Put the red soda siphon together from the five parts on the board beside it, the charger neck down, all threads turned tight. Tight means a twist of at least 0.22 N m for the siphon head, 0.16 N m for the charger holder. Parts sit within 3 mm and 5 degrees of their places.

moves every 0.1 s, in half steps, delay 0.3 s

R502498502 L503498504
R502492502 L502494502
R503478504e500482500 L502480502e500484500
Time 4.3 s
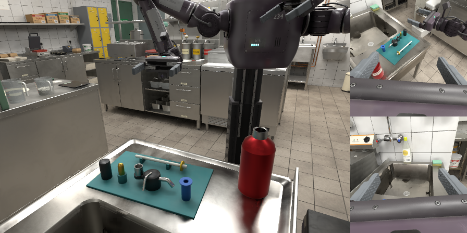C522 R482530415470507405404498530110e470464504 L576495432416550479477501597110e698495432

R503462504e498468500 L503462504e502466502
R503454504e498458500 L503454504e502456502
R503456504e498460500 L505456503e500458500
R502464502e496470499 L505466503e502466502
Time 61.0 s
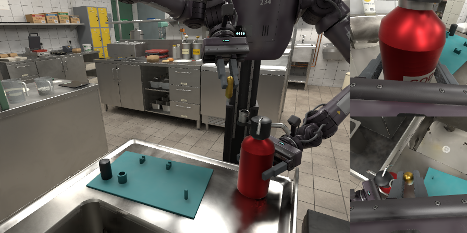C522 R538534379504574433400500493016e468466449 L548588373411517459458500591084e670541434

hold
hold
hold
R500508502
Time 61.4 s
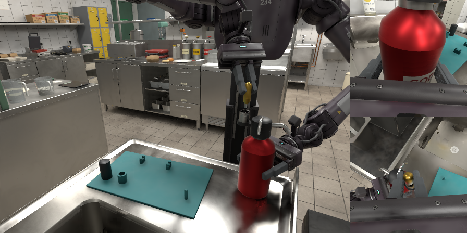C522 R544538378506574433400500491016e471467445 L548588373411517459458500591084e670541434

R500518502
R500528502
R498532502e499514496
R500528502
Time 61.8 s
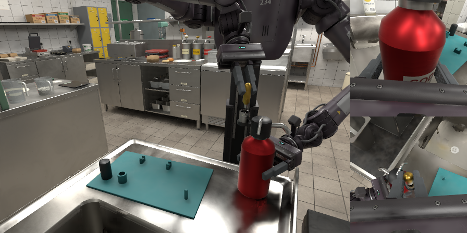C522 R544539378506574432400500491016e471468445 L548588373411517459458500591084e670541434

R501522504500500500517
R501512504
R500502502
hold
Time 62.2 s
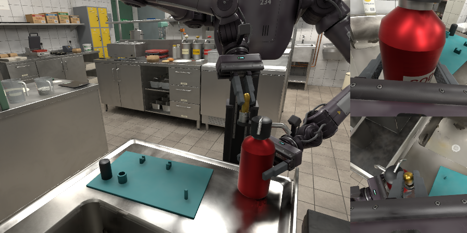C522 R544546378506574433400500491016e471471444 L548588373411517458458500591084e670541434

hold
hold
hold
hold
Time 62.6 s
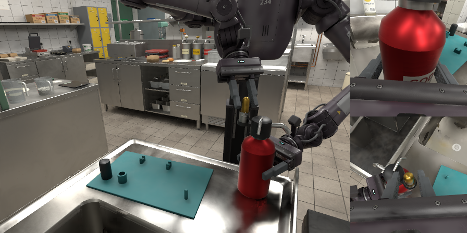C522 R544547378506574433400500491033e471472444 L548588373411517459458500591084e670541434

hold
hold
hold
R499498504
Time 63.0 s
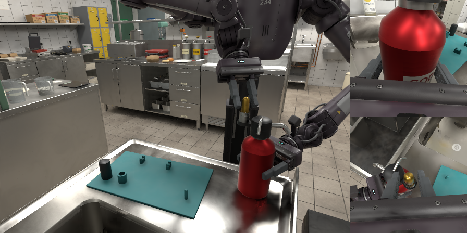C522 R544547378506574433400500491033e471472444 L548588373411517458458500591084e670541434

hold
hold
hold
R499488508
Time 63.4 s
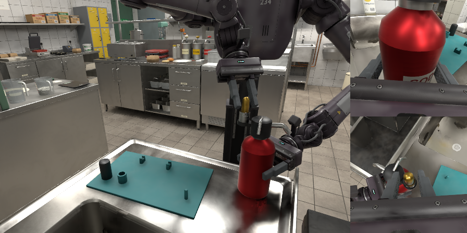C522 R543547378506574433400500491033e470472444 L548588373411517458458500591084e670541434

R499476518
R493456533500498500500
R480444544502496502500
R445466537511488504500
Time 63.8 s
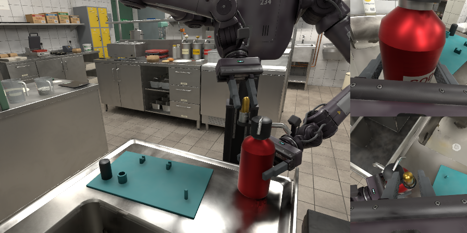C522 R543545379506574433400500491033e470470445 L548588373411517458458500591084e670541434

R411500524521478505500
R393522515525474504500e430526608
R388532509523472506500
R392534507523472506500
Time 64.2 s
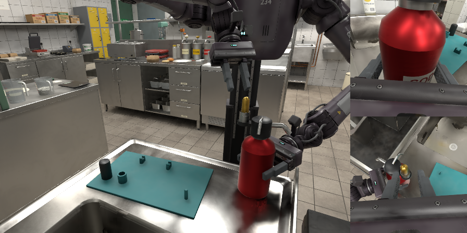C522 R535537387509577437401498484033e459469460 L548588373411517459458500591084e670541434

R394536507524472508505
R392534507522472511500
R390534509522472513510
R390534509520472513500e503492493
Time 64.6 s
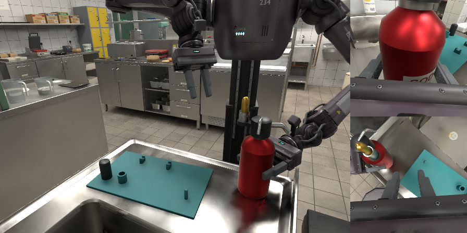C522 R510545389517588456407499464033e451474476 L548588373411517458458500591084e670541434

R390536507521474515515
R391538505519474515500
R396546506519474515500
R402558505517476516500
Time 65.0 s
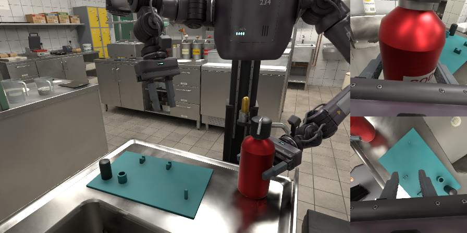C522 R486553390516595474417499445048e451474477 L548588373411517458458500591084e670541434

R410570504514480514500
R420582504512482512500
R430586505508484511500
R438580504506486511500
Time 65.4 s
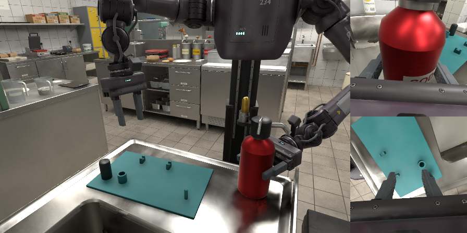C522 R463565391509599490428500430048e454475468 L548588373411517458458500591084e670541434

R448566502505488509500
R464548502503492508500
R480528503503496506500
R492510503500498502500
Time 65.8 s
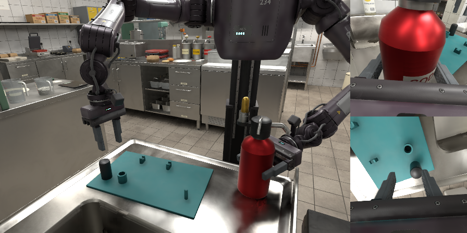C522 R447583392503600498437500422048e457482459 L548588373411517458458500591084e670541434

hold
hold
hold
hold
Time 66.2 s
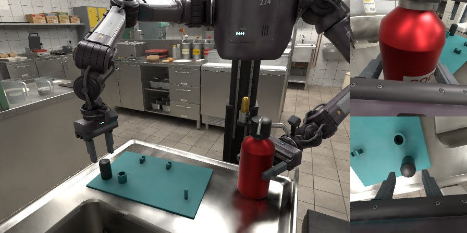C522 R443589392500600500440500420048e458484457 L548588373411517458458500591084e670541434

hold
R504498501
R506498501
hold
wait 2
